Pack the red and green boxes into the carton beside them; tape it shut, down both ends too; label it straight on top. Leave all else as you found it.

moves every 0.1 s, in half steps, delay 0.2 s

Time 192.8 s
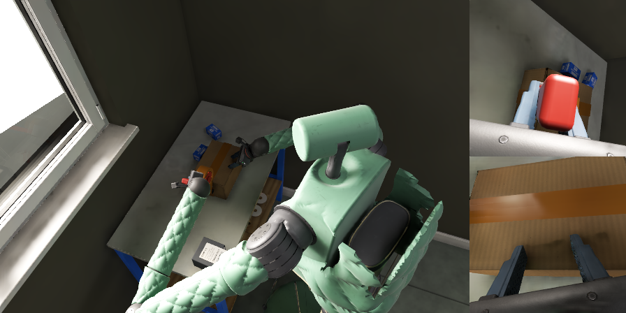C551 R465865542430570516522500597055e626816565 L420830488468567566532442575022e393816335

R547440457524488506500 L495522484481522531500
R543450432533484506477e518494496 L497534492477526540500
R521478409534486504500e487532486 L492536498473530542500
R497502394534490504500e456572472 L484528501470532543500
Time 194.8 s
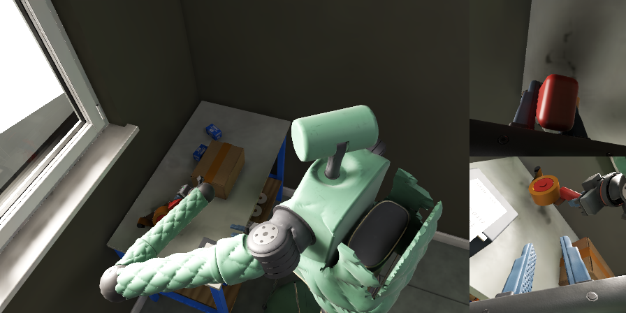C551 R465861435412522542496408540032e580870513 L403862483431566528554574459022e378792366

R495558427536494501500e461512462 L504540497444528520500
R499582463536496501500e477504483 L502542496442528519500
R503574490527498501500e490500497 L502542496443528518500
R503550499518500500500e493498501 L504540497445528519500
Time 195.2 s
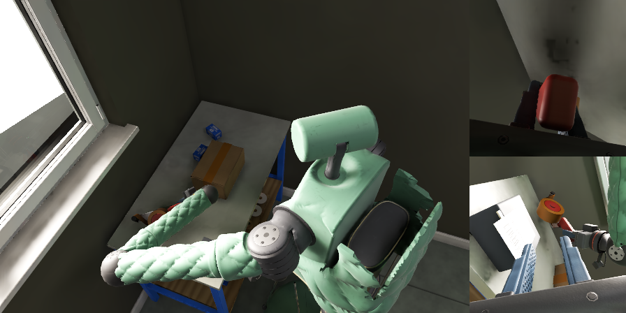C551 R463871416410509542496401514032e572873503 L403872482426565517530555422022e378789379

R502526501 L504538497447528519500
L502536496448524518500
L500532496458520516500
R503498499 L502532496468516513500
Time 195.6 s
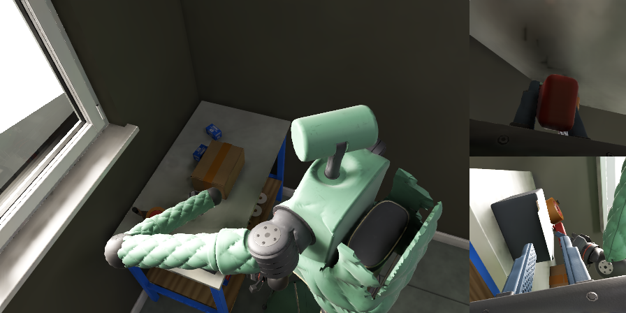C551 R463881416410504543497400502032e572873502 L403883482421561508506521402022e380787393

L504534497482508509500
L504536500e515520528
L503530499e511516522
L502522501497500505534e509516514
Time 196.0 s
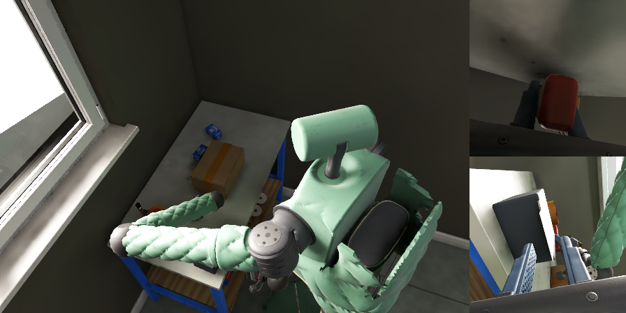C551 R463881415410504543497400502032e572873502 L403891481418557504496501400022e382790399

hold
hold
L503496499
hold
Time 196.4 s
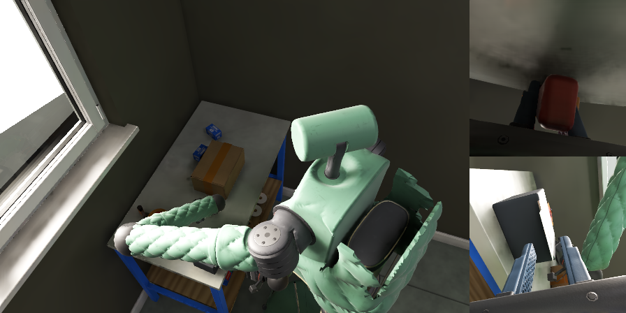C551 R463881416410504543497400503032e572873502 L403896482418557503496500400039e383792401

hold
L502496501500500500500
hold
hold
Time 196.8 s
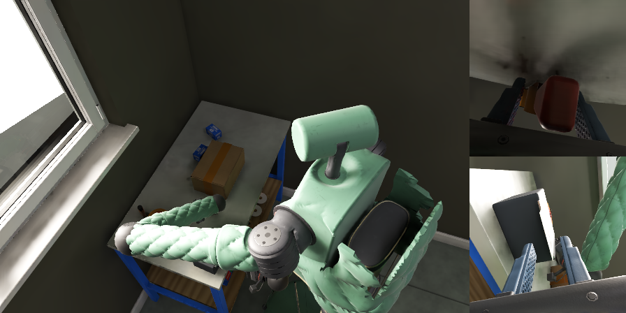C551 R463881416410504543497400503032e572873502 L403896482417556503496500400056e383792401

hold
hold
hold
R504498500 L502498496
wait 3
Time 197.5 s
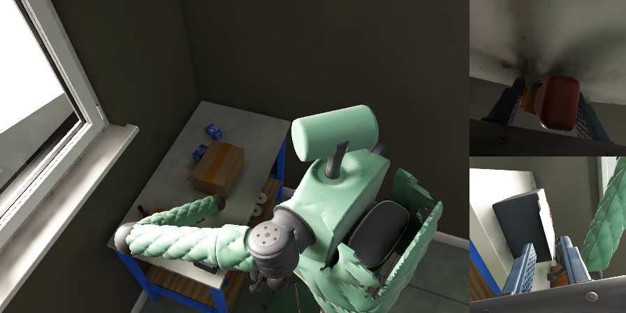C551 R464881416410504543497400503032e572873502 L403896481417556503496500400056e383792401

R489496508 L502472501
R476496515 L504448502
R472498515 L506436501505494498500
R473498513 L509440500510484494500
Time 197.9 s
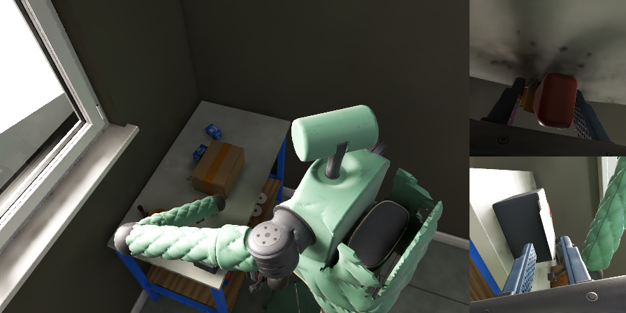C551 R462881417410504543497400503032e571873503 L402892481417556503496500400056e382789400

R477498510 L512454502520472488500e494498481
R481498510500500500468 L518470505530460482472
R492498507 L522478505534454479500
L522478505536450478500
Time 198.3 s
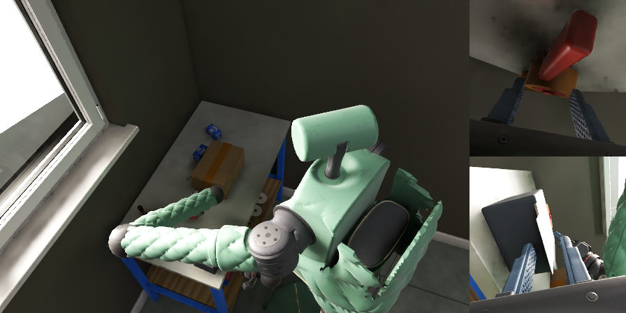C551 R455881419410504543497400502032e568872504 L404881482421562497512512401056e381789395

L523478508536448478500
R503496499 L525478509537448477500
L525478509537450477500e506530467
R505496498e492496507 L524478510539450478500e508528468
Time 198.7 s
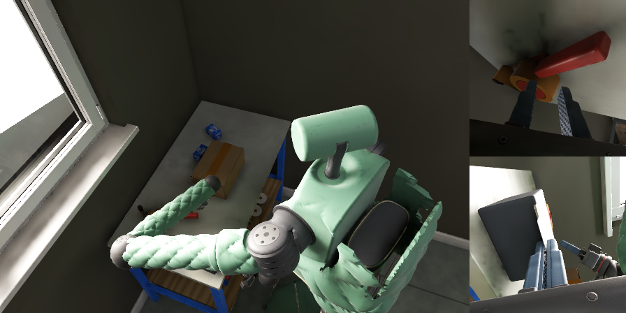C551 R454881420410504543496400502000e568872504 L409877483436576488551531420028e382797387

R514492494 L524476510536448478500e510532469
R526486489 L526476511534446477500e511534470
R532478487 L527474512529444479500
R534470486 L526474511521440482500
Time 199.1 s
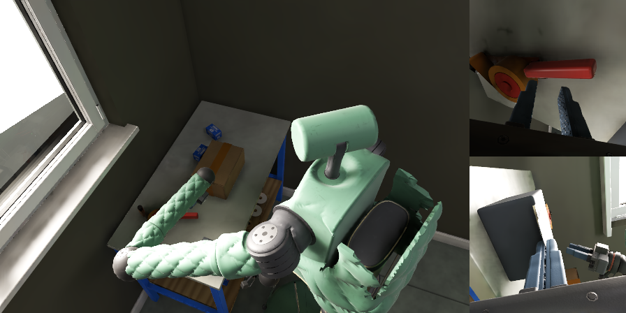C551 R456880419410504543496400502000e568872504 L414873485455589490582537457028e384804379

R541462483 L525476509513440484500
R544452480e510502498 L523476508507438483500e515526510
R542438481e503500499 L526474507503436481500e499494520
R533432485e499500497 L526474507501434480500e486466522
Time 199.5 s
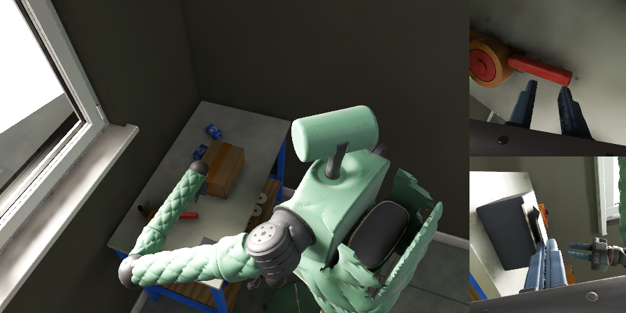C551 R464873416410504543496400503000e572873503 L419868488474596487596527504028e387811378

R523442490e496502498 L525474509502436483500e493482514
R515452492 L527472510503434481500e505512503
R508472497 L527474510501434480500
R504490500 L524472510500438482500
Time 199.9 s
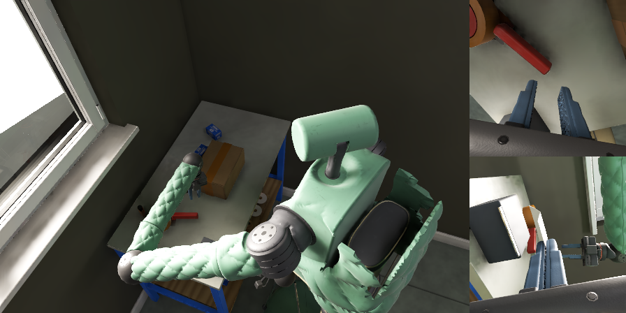C551 R470860413410504543496400503000e572874502 L424862489496598481585513551028e386809380

L524476510502444483500
L522478509503450486500
L517484507501462489500
L512488507501476494500
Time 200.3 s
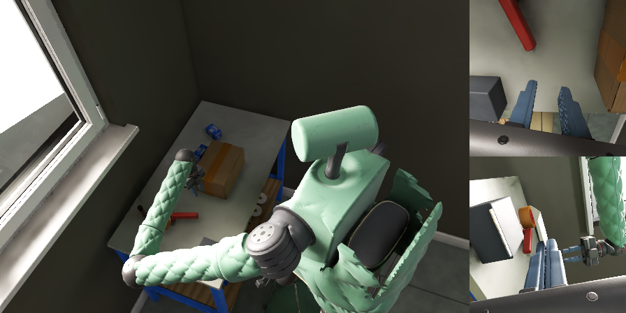C551 R470858413410504543497400502000e572874502 L429857492517597486555503583028e389815378

L507494504501488498500
L504496500
L503496499500500500500
hold
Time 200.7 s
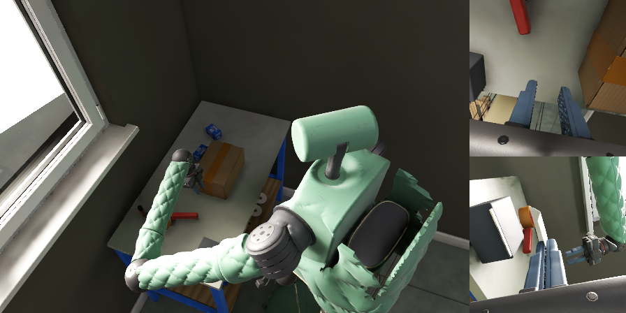C551 R470858413410504543497400502000e572874502 L430856493523597490541500591028e390816377

R503496504
R500488521
R496480546499500497500
R494470576e511470569
R492462597497498496500e514458589
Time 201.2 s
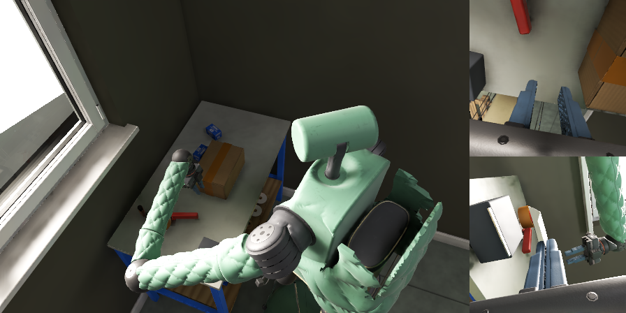C551 R470857416410505543496400502000e573872506 L430855492523597490541500591028e390816377

R490460610498498495500e519452598
R490464614498500495500e523446598
R490474614497500496500e530442597
R490482617497500496500e536436596
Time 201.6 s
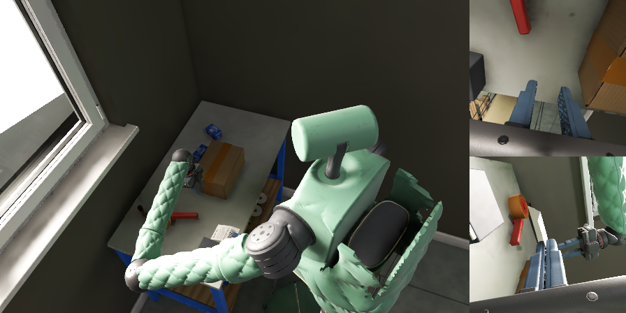C551 R467850438410509542492400504000e578862526 L430856493523597489541500591028e390816377

R489488619498500495500e541430594
R489492619498500495500e544424589
R489498621498500495500e547422583
R489500619498500495500e548422577
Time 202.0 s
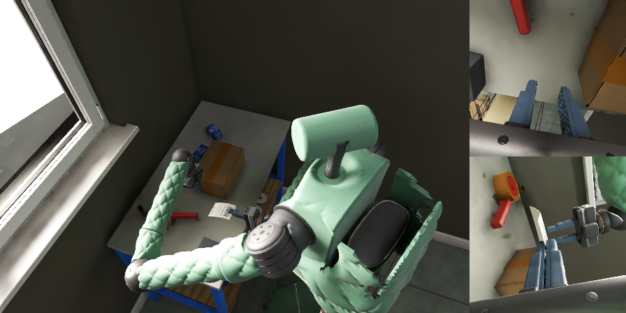C551 R464847464410513541488401506000e587848546 L430855493523597490541500591028e390816376

R488500622497500494500e548418573
R488500618497500494500e546420563
R487500620498500495500e547422556
R487502620498500495500e544424550
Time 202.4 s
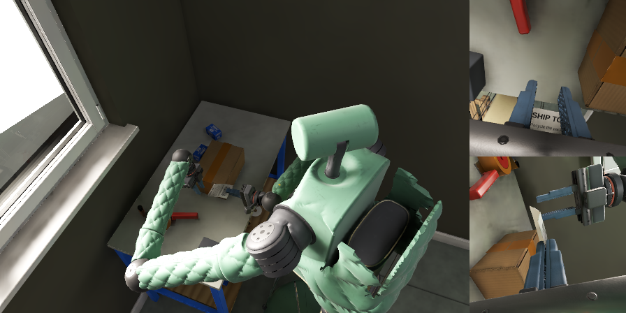C551 R461847491411518541484402508000e598831561 L431855493523597489541500591028e390816376

R489502621498500495500e540426544
R489502616498500495500e535432537
R487506615497500494500e532440530
R487506606e524448524
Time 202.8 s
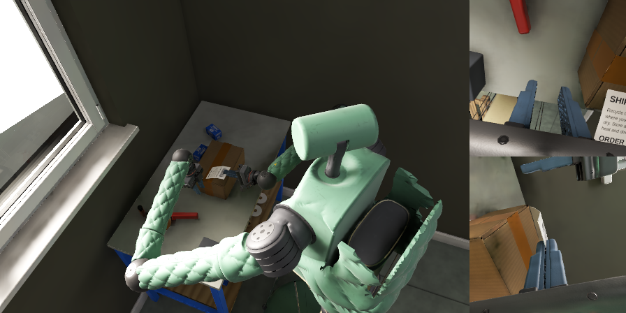C551 R458848518411522540480402509000e608815570 L431855493523597489541500591028e390816376

R491504586499500497500e516460517
R494502554499500497500
R498498526499500497500
R500498504
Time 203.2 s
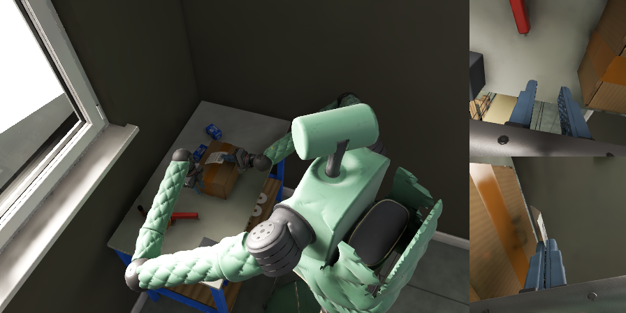C551 R456850540412525540477403511000e613806574 L431855493523597489541500591028e390816376

hold
hold
hold
hold
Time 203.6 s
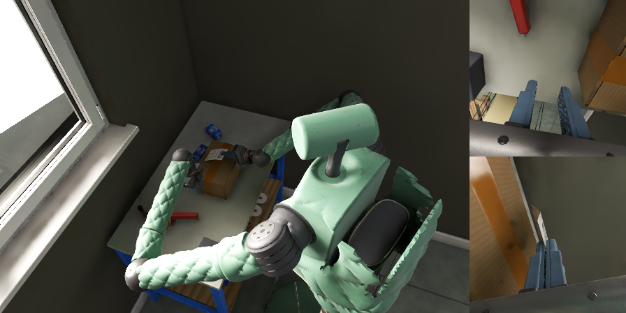C551 R456850542412526540476404511000e614805574 L431855493523597489541500591028e390816376

R497498496
R498498495
hold
R500496496
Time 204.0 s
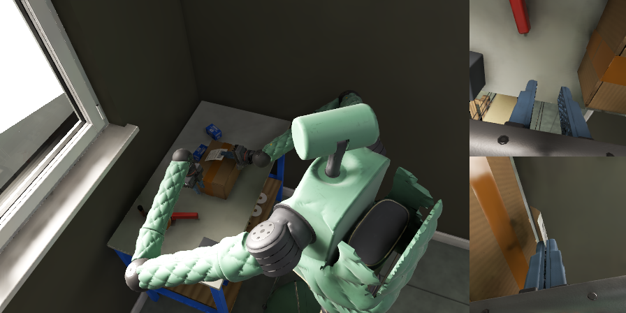C551 R455850542412526540476404511000e613806574 L431855493523597489541500591028e390816376

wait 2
R498514499 L503498520
R498530504 L503498547
R500538504 L506500575
R500538504500502500500 L508502592
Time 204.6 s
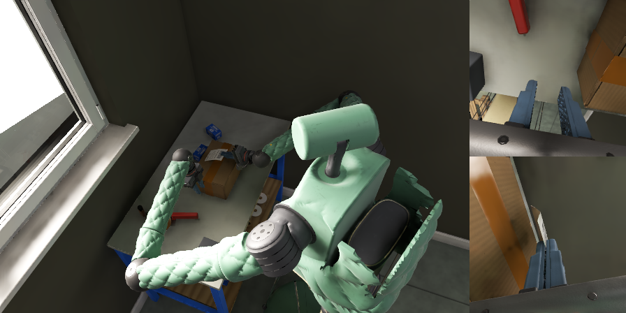C551 R455852542412526540476404511000e613807573 L431855496523597489541500591028e391816381

R503532499 L510500600500498500500e521496606
R507526495 L508498601
R508518493e494506499 L508498601
R505512494 L508498597
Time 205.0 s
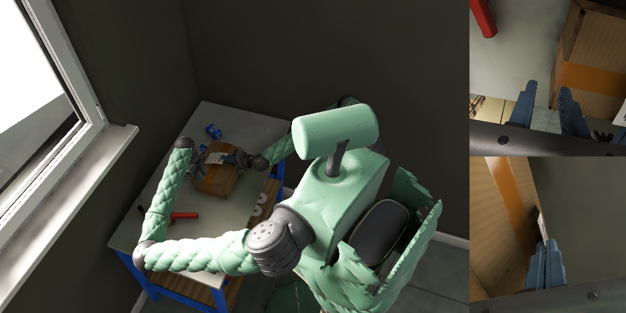C551 R455861543412526540476404512000e613811571 L432856517524596489540501592028e395816403

R503506495 L508500597
L507504594
R500498496 L512520572
L516534547
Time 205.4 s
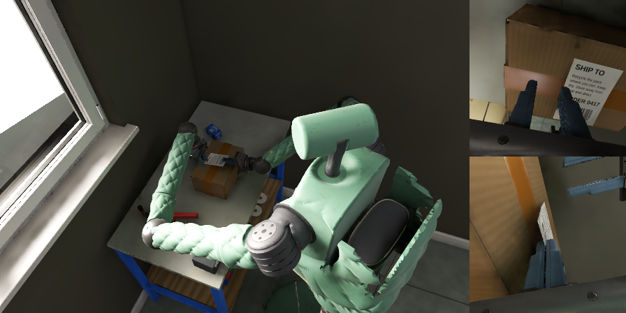C551 R456863543412526541476403512000e613812571 L434857540524596489540501592028e403813423

L515540528
L512536515
L509528505
R500496496500500500516 L503520499e511502513
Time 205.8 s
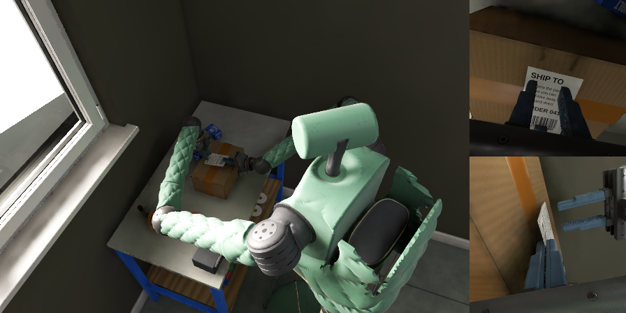C551 R456864543412526540476404512000e613812571 L437865550524596489540501592028e409816430

L499510497
R502498496
hold
R504498497
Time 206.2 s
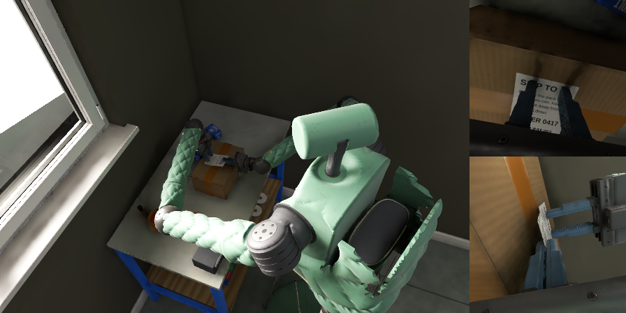C551 R456863542413526541476404512016e613812571 L438868551524597489540500592028e409816431

R514496491
R528496485
R536496483
R536496483499500497500
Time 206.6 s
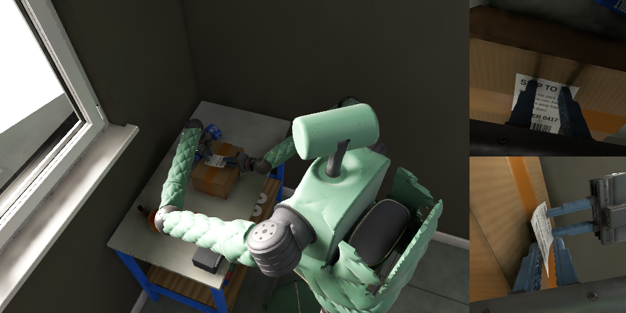C551 R458863541412526540476404512016e616811571 L438868551524597489540500592028e409816431

R524496485495500488500
R512500490492500480500
R504502493492500480500
R503504495493500483500
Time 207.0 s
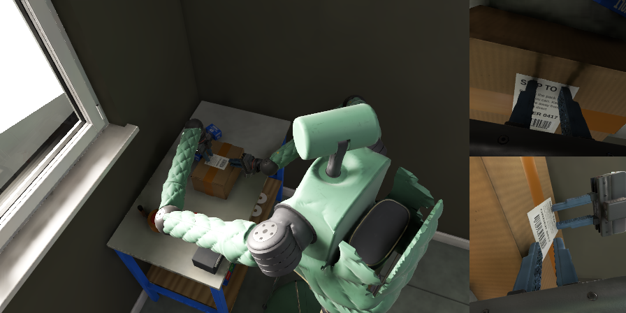C551 R465863538414533540471405514016e619808572 L438868551524597489540500592028e409816431

R500508496496500491500e486488509
R499512497 L503504495
R499508497 L515504490
L532504483
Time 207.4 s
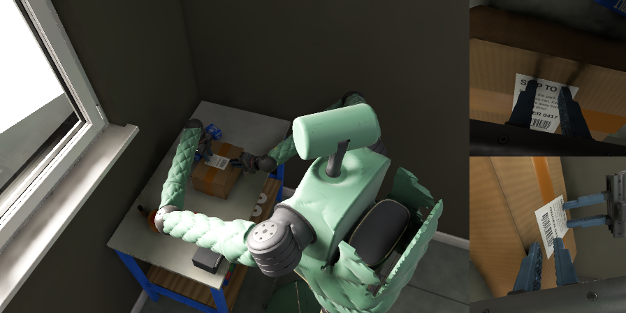C551 R466865538418542538462409518015e617806573 L438868551524597489540500592028e409816431

L543504478
L547504475
L549504476
L549504476
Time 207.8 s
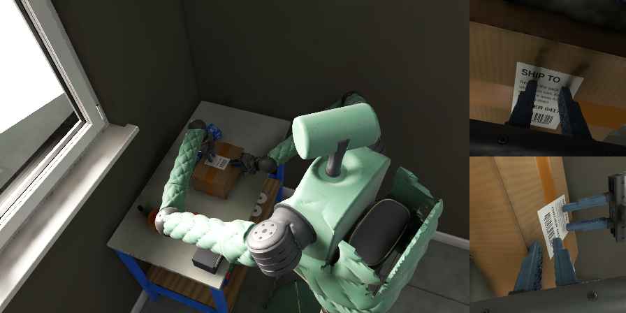C551 R466865538418542538462409518015e617806573 L444868548523597490540500592028e410818428

L549504476
L546504477
L543504478e508512502
L540504480e508510502
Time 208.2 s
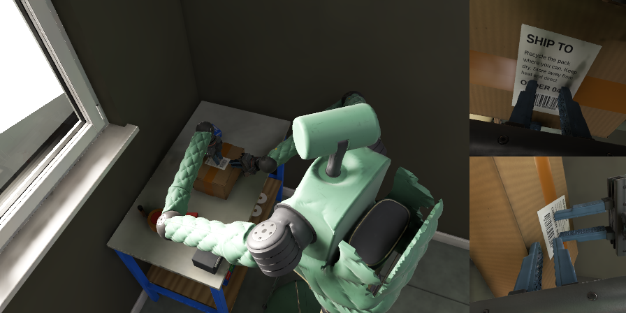C551 R466865538418542538462409518015e617806573 L453868544523597490540500592028e411822426

L527504487499500497500
hold
L507504495
hold
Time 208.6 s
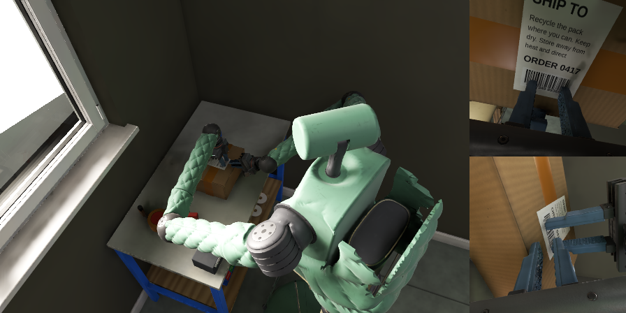C551 R466865538418542538462409518015e617806573 L459868542522597490540500592028e411822426

R501502498 L503502495
R506488497 L499486497
R516474499498500499540 L495468493499500497540
R531470523500500500540 L482452475500500500540
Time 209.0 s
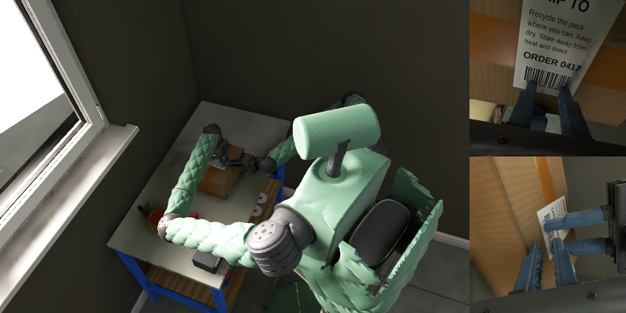C551 R466865538418542538462409518015e618806573 L459868541523597490540500592028e411823426

R543478552501500498540 L470448450500500500540
R550490572500498500540e561442505 L461452428500500500540
R555494588500500500540e567440501 L453454414500500500540
R555498588500500500540e563446497 L451456413500500500523
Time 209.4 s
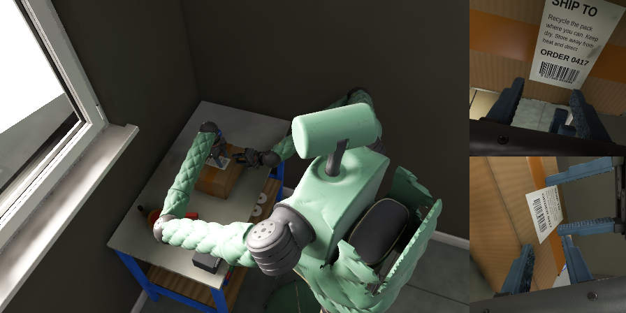C551 R473861546418543538461410519057e629796574 L455859534523597490540500592078e404820417

R551500583500500500525 L451456413e446458431
R540498566 L453458417e442442433
R527498543 L458460426e457456439
R514498521 L468468440e475478453
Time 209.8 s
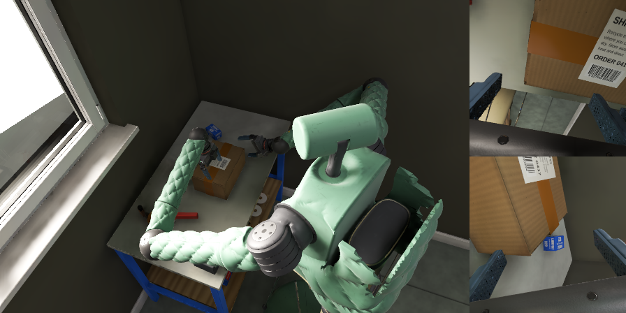C551 R485861565418543538462410519110e643785573 L444849516523597490540500592110e392812399

L478480459e487490473
L487488477498500499500
hold
hold
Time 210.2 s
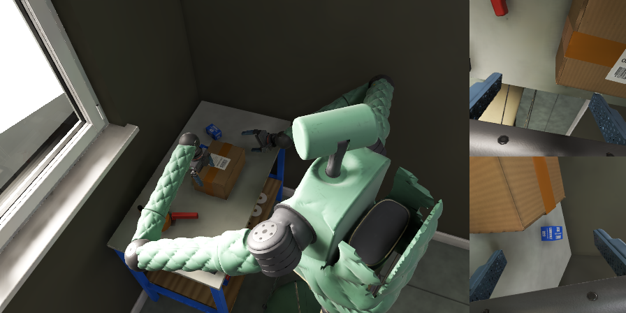C551 R487861570418543538462410519110e645784572 L438844505523597490540500592110e388808390

hold
hold
hold
R500496496 L499498493
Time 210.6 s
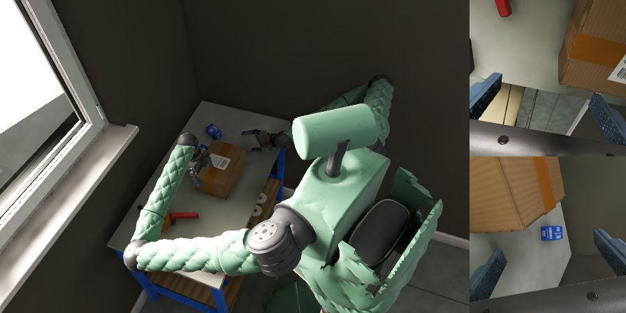C551 R487861570418543538462410519110e645784572 L438844505523597489540500592110e388808391

R500496496 L497500492
R500496496
hold
hold
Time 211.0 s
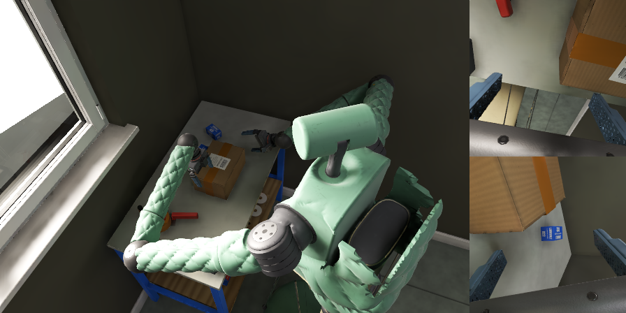C551 R487861569418543538462410519110e645784572 L437844504523597489540500592110e388808390

hold
hold
hold
hold
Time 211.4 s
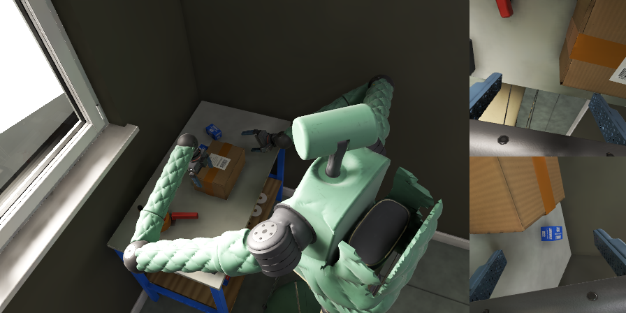C551 R487860569418543538462410519110e645784572 L438844504523597489540500592110e388808390

hold
hold
hold
hold
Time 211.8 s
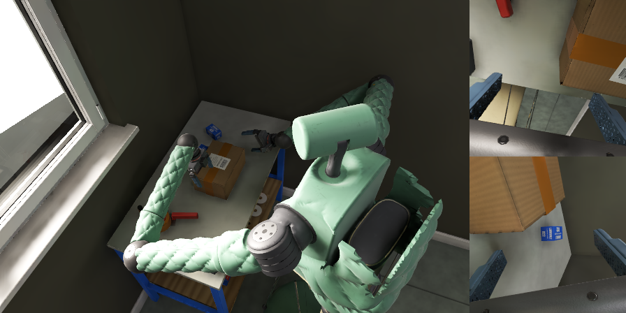C551 R487860569418543538462410519110e645784572 L437844504523597489540500592110e388808390

done
